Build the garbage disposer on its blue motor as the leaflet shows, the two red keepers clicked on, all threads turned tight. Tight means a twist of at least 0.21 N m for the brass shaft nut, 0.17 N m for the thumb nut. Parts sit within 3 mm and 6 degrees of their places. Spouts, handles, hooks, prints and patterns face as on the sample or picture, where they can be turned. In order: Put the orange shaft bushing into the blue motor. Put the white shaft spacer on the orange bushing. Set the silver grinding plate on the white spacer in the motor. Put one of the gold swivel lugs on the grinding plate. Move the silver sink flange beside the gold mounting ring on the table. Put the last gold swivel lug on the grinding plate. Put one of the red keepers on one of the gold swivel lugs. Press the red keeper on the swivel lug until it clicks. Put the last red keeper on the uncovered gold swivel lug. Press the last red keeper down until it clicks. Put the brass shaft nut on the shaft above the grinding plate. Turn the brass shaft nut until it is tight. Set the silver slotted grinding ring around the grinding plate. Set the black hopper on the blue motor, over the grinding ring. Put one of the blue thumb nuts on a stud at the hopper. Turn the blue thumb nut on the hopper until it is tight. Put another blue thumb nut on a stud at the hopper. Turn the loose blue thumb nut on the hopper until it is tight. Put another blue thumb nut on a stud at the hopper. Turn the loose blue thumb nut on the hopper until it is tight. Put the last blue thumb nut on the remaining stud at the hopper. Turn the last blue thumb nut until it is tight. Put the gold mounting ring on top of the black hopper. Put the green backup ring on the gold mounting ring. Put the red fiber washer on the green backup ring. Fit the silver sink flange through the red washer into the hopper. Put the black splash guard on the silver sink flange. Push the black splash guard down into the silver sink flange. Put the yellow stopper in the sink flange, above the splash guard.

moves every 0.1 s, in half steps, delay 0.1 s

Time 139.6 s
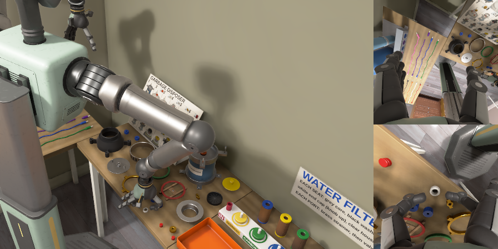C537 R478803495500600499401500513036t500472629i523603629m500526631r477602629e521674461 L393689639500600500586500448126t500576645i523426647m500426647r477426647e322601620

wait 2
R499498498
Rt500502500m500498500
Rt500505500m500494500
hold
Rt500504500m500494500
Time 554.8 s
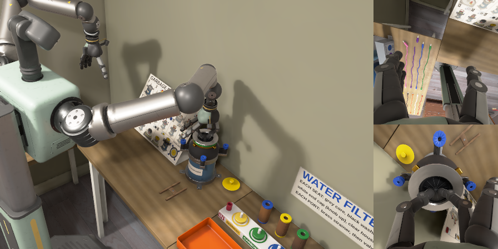C537 R540748553500600500400500494006t500488644i523599632m500511646r477602629e512657487 L407720633500600500575500434126t500576645i523426647m500426647r477426647e334634627

R496526498t500497502
R496524498t500496502i500501499m500504502
Rr500501499
Rm500505502
Rt500495503
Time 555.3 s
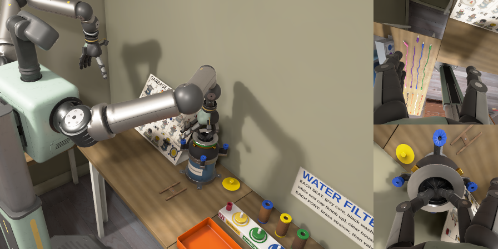C537 R540749553501600500400501494005t500487644i523603629m500510646r477601630e513657487 L407720633500600500575500434126t500576645i523426647m500426647r477426647e334634627

R498520497t500492503m500508502r500502498
R498504497t500488503m500513502e499498506
R498486497t500482503m500518502e495486503
R501466497t500478502m500521501
R504452495t500488500m500509500
R523450488500498500500t500497499m500500499
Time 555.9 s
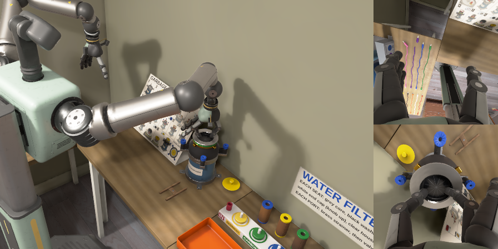C537 R541745553500600500400500494040t500471646i523602629m500529647r477601631e512655487 L408720634500600500575500434126t500576645i523426647m500426647r477426647e334634627

R549456480500496500500t500503499m500495499
R573470465500488500500t500504499
R587488451500478500500
R589512438499474498500
R578536433501474497500
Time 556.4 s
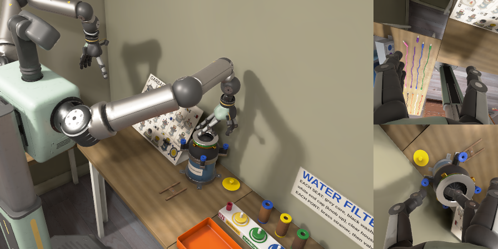C537 R558737544499600500402499483036t500472645i523602629m500526646r477601631e511652488 L407720634500600500575500434126t500576645i523426647m500426647r477426647e334634627

R563558435501474497500
R551574443501476497500
R538590456501482497500e519566500
R527598471500488500500e517576508
R517604489500494500500e513580520
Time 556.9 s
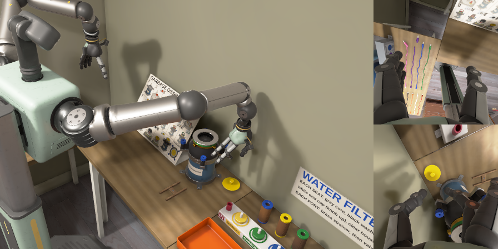C537 R573757530499600500407499463036t500472645i523602629m500526646r477601631e514663487 L407720633500600500575500434126t500576645i523426647m500426647r477426647e334634627

R508606509e509580532
R498600527e500576548
R492586536e494566554
R491566530
R494542516
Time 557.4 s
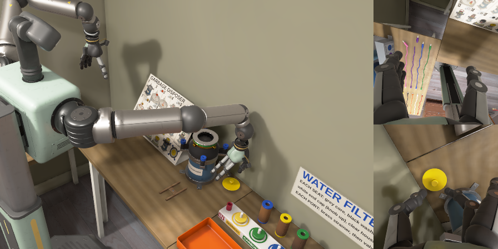C537 R575783535499600499408499461036t500472645i523602629m500526646r477601631e516683495 L408720633500600500575500434126t500576645i523426647m500426647r477426647e334634627

R495520503
R497504499
hold
hold
hold
R497512499
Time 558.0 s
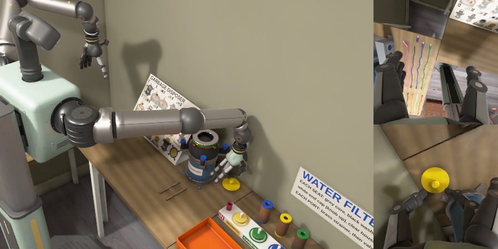C537 R575788536500600500408499461036t500472645i523602629m500526646r477601631e515687498 L407720633500600500575500434126t500576645i523426647m500426647r477426647e334634627

R496528500
R496534500
R496532500502502499500
R497528499
R496524498
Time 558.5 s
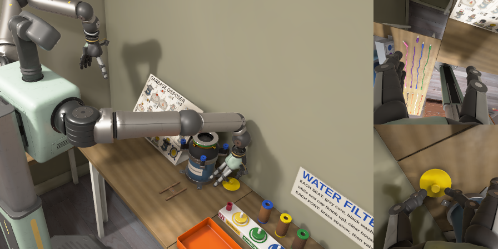C537 R574795536500600500408500461036t500472645i523602629m500526646r477601631e514692501 L407720633500600500575500434126t500576645i523426647m500426647r477426647e334634627

R496512498
hold
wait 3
Rt500502500m500499500r500502498
Rt500505500m500495500
Rt500509500m500492500
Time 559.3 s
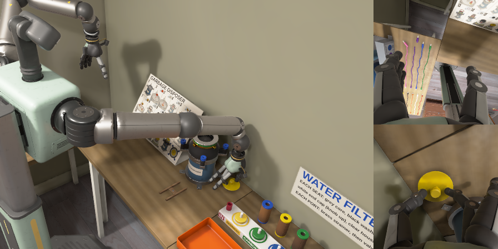C537 R575798536500600500408500462033t500474645i523602629m500525646r477601631e514694501 L407720633500600500575500434126t500576645i523426647m500426647r477426647e334634627

Rt500511500m500489500r500502498
Rt500502499m500497499
Rt500506498i500497502m500492497r500500499
Rt500509497i500494505m500487495r500497502
Rt500511497i500494505m500485495r500495504
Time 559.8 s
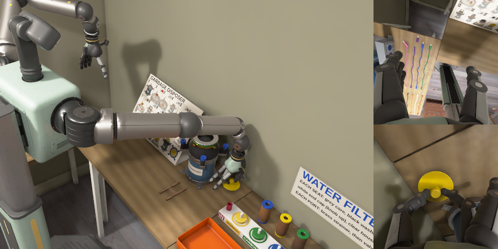C537 R575798536500600500408500462018t500481644i523600631m500516645r477597634e514694501 L407720633500600500575500434126t500576645i523426647m500426647r477426647e334634627

Rt500510497i500494505r500495504
Ri500494505m500486495r500496503
Ri500493505r500497502
Ri500493504
Ri500493504
